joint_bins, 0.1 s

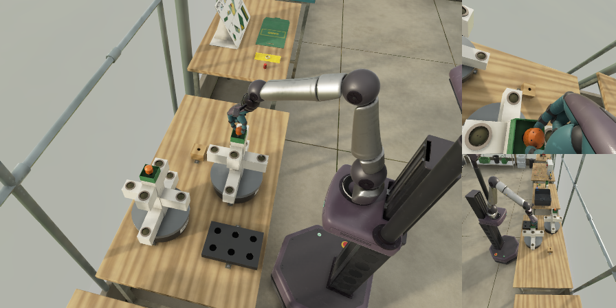R joints -2 22 -11 96 1 38 8, 565 -52 396, -21 6 -98, 94 -26 -22, 14, tips 15 26 124, 16 65 125, 7 45 62, -10 43 56, -22 42 51. Torso joints 708. Base. Camera 237 796 1359, 25 -58 -78, -91 -41 2

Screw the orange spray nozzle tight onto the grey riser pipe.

113 134 113 123 122 143 174 0 128 128 128 128 128 128 128 128 128 128 128 128 128 128 128 128 128 128 128
